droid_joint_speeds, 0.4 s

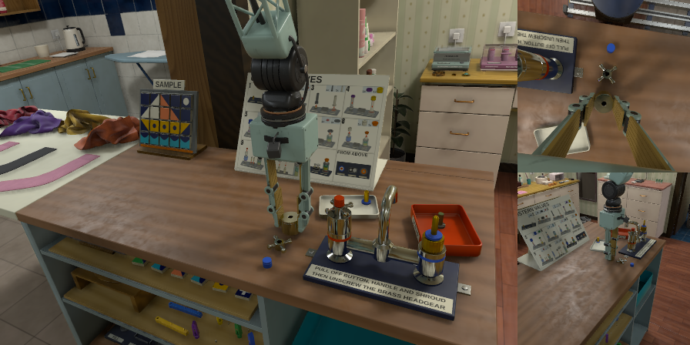R joints 1 50 103 0 27 -1, 806 -11 898, 0 0 -100, 0 100 0, 45. Torso joints 220. Camera 142 -331 1399, 77 45 -46, 46 -88 -10

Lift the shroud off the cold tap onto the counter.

[0.00, 0.01, 0.00, 0.01, -0.01, -0.01, 0.80, 0.000]
